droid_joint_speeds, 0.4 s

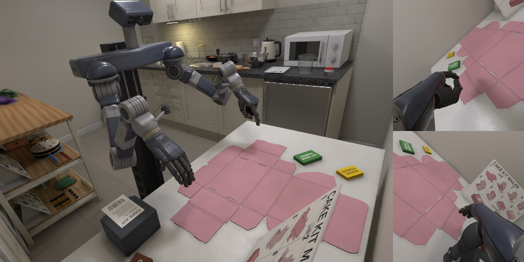R joints 28 46 -16 96 23 -102 -6, 552 -294 122, 0 0 -100, 100 9 0, 96, tips 15 -12 123, 21 106 124, 4 106 125, -13 107 122, -28 104 102. L joints 33 57 -51 100 33 -96 30, 550 160 122, 0 0 -100, -100 8 0, 0, tips 33 -78 95, 29 -110 121, 5 -41 64, -10 -38 58, -22 -37 54. Torso joints 553. Base. Camera 1000 -652 546, -61 65 -45, 76 64 -11

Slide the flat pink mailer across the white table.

[-0.20, 0.27, -0.04, -0.80, -0.13, 0.39, 0.06, 0.00, 0.000, 0.000, 0.000, 0.000, 0.000, 0.000, 0.000, 0.000, 0.000, 0.000, 0.000, 0.000, 0.000, 0.000, 0.000, -0.21, 0.12, 0.04, -0.77, 0.04, 0.44, -0.34, 1.00, 0.000, 0.000, 0.000, 0.000, 0.000, 0.000, 0.000, 0.000, 0.000, 0.000, 0.000, 0.000, 0.000, 0.000, 0.000, 0.000, 0.000, 0.000, 0.000]
